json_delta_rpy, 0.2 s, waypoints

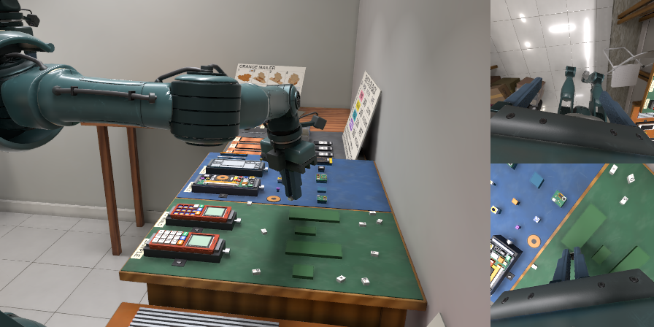R 430 -528 61, 22 -8 -97, -33 -95 0, 9. L 313 162 269, 0 0 -100, 0 -100 0, 110. Base. Camera -349 -828 428, 83 44 -34, 47 -88 0

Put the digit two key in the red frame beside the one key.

{"right": {"position": {"x": -60.8, "y": 98.8, "z": -0.2}, "rotation": {"roll": 0.3, "pitch": -0.3, "yaw": 21.4}}, "base": {"forward": 0.4, "left": -0.3, "turn_left": 0.0}}
